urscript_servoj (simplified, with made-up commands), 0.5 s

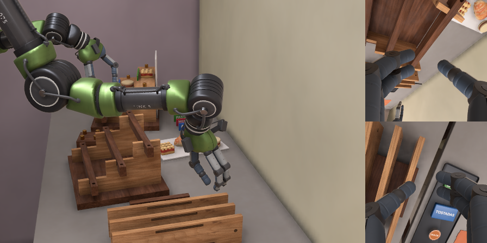R joints 23 21 75 26 -110 40, 585 -378 205, 29 -9 -95, 46 -86 22, 27, tips 0 -23 145, 12 21 147, -12 21 147. L joints -24 -34 138 144 56 69, 377 145 306, 40 -21 -89, 82 51 25, 30, tips 0 24 145, 12 -23 147, -12 -23 147. Torso joints 816. Base. Camera 308 -1334 753, 19 91 -37, 98 -21 0
right: servoj([0.3939, 0.3591, 1.3065, 0.4577, -1.9117, 0.6946])
right: rq_move(201)
right: set_thumb([0.000, -0.023, 0.145])
right: set_index([0.012, 0.021, 0.147])
right: set_middle([-0.012, 0.021, 0.147])
left: servoj([-0.4107, -0.5997, 2.4003, 2.5136, 0.9744, 1.1974])
left: rq_move(194)
left: set_thumb([0.000, 0.024, 0.145])
left: set_index([0.012, -0.023, 0.147])
left: set_middle([-0.012, -0.023, 0.147])
set_torso([0.816])
set_base([0.000, 0.000, 0.0000])

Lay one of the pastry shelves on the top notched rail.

right: servoj([0.4567, 0.3566, 1.2024, 0.5792, -1.9037, 0.8860])
right: rq_move(199)
right: set_index([0.012, 0.022, 0.147])
right: set_middle([-0.012, 0.022, 0.147])
left: rq_move(193)
left: set_middle([-0.012, -0.023, 0.146])
set_base([0.000, 0.000, -0.0001])
